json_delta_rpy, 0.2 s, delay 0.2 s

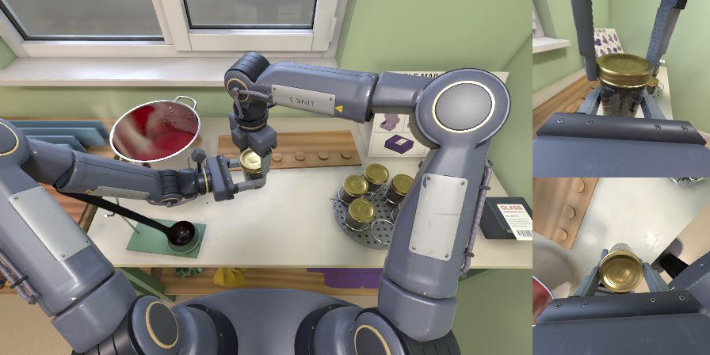R 451 30 264, 0 -1 -100, -77 -64 1, 73. L 451 27 213, 32 -93 -15, -95 -33 0, 63. Base. Head 0 54. Camera 46 1 756, 58 0 -82, 0 -100 0

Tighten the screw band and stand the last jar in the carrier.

{"right": {"grip": 0.57}, "left": {"grip": 0.86}}
